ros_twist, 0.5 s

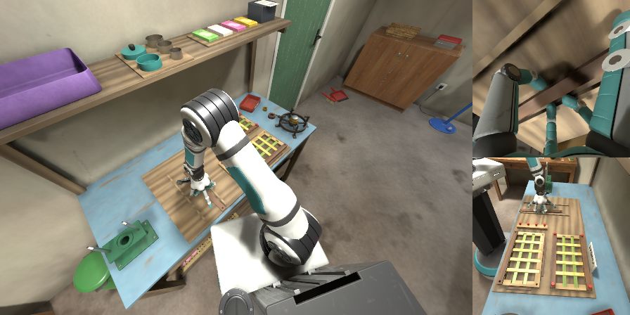R 440 241 20, 0 0 -100, 51 -86 0, 38, tips 0 -27 132, 113 -37 129, 16 22 133, -16 22 132, -105 -34 136. Base. Camera 12 169 881, 56 -16 -81, -27 -96 0

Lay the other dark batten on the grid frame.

twist: {linear: {x: -0.014, y: 0.026, z: -0.009}, angular: {x: -0.01, y: 0.00, z: -0.02}}
gripper: {position: 0.038}
thumb: {thumb_x: 0.000, thumb_y: 0.000, thumb_z: 0.000}
index: {index_x: 0.000, index_y: 0.000, index_z: 0.000}
middle: {middle_x: 0.000, middle_y: 0.000, middle_z: 0.000}
ring: {ring_x: 0.000, ring_y: 0.000, ring_z: 0.000}
little: {little_x: 0.000, little_y: 0.000, little_z: 0.000}
cmd_vel: {linear: {x: 0.000, y: 0.000}, angular: {z: 0.000}}
